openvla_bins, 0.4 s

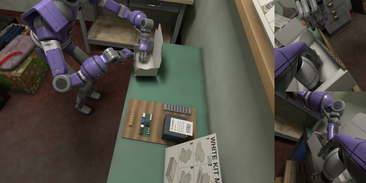R -73 -201 1171, 11 40 91, 59 -77 26, 46, tips 15 16 125, 21 77 126, 4 78 126, -12 84 124. L 28 -254 1287, -4 60 80, 13 -79 60, 49, tips 18 -16 124, 21 -80 126, 4 -80 126, -13 -81 121. Base. Camera 1674, 5 -58 -81

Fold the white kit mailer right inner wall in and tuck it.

124 129 122 139 131 121 124 128 128 128 128 128 128 128 128 128 128 125 127 127 128 128 129 132 134 139 126 130 129 128 128 128 128 128 128 128 128 128 128 128 128
